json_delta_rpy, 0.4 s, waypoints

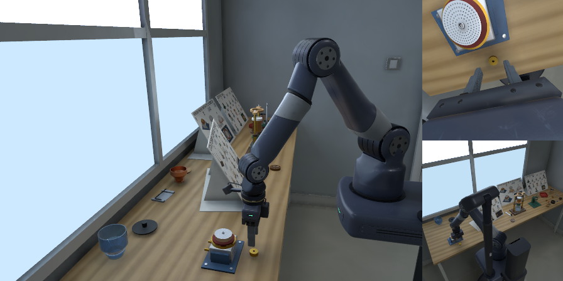R 427 227 849, 0 -1 -100, 0 -100 1, 50. Base. Camera 299 1029 1420, 28 -91 -31, -96 -28 -4

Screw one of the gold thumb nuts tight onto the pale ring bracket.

{"arm": {"position": {"x": -3.3, "y": -0.6, "z": -53.4}, "rotation": {"roll": 0.2, "pitch": 0.4, "yaw": 0.0}}, "base": {"forward": 0.0, "left": 0.2, "turn_left": 0.0}}
